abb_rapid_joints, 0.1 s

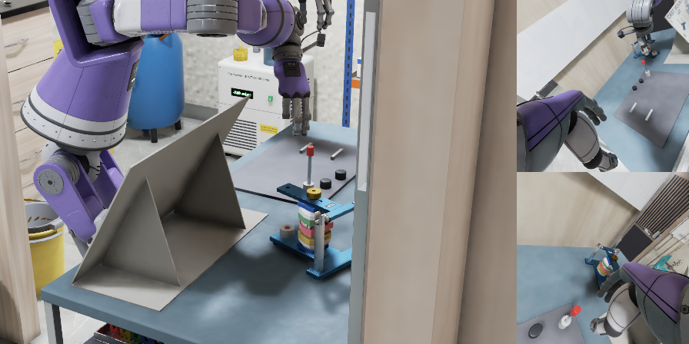R joints 126 35 -113 112 77 -105 149, 464 -188 176, 0 -1 -100, 28 -96 1, 37, tips 15 21 124, 24 72 126, 6 72 125, -10 41 66. L joints 97 76 -56 113 100 -73 -8, 448 264 293, 0 0 -100, -70 71 0, 58, tips 14 -10 124, 23 -83 126, 6 -83 125, -10 -40 66. Torso joints 467. Base. Camera 647 -1857 798, -15 90 -40, 99 16 0
T_ROB_R: MoveAbsJ [126.3,34.8,-112.6,112.5,76.9,-104.8,148.8], vmax, fine, tool0;
T_ROB_R: g_MoveTo 36.5;
T_ROB_R: Set_thumb [14.8,20.7,124.4];
T_ROB_R: Set_index [23.9,72.5,125.6];
T_ROB_R: Set_middle [5.8,72.0,125.4];
T_ROB_R: Set_ring [-10.0,40.5,66.2];
T_ROB_L: MoveAbsJ [97.4,75.8,-55.8,113.4,99.9,-73.5,-7.7], vmax, fine, tool0;
T_ROB_L: g_MoveTo 57.9;
T_ROB_L: Set_thumb [14.4,-10.4,124.4];
T_ROB_L: Set_index [23.3,-83.2,125.6];
T_ROB_L: Set_middle [6.4,-83.4,125.0];
T_ROB_L: Set_ring [-10.1,-39.9,66.0];
Set_torso [467.3];
Set_base [0.0,0.0,0.0];

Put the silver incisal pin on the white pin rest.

T_ROB_R: MoveAbsJ [126.0,34.6,-112.6,112.2,76.7,-104.5,148.7], vmax, fine, tool0;
T_ROB_R: g_MoveTo 35.3;
T_ROB_R: Set_thumb [14.8,22.8,124.4];
T_ROB_R: Set_index [23.9,70.5,125.6];
T_ROB_R: Set_middle [5.8,70.6,125.4];
T_ROB_R: Set_ring [-9.9,40.5,66.2];
T_ROB_L: g_MoveTo 58.5;
T_ROB_L: Set_index [23.3,-84.0,125.6];
T_ROB_L: Set_ring [-10.1,-40.1,65.7];
Set_base [0.0,0.1,0.0];
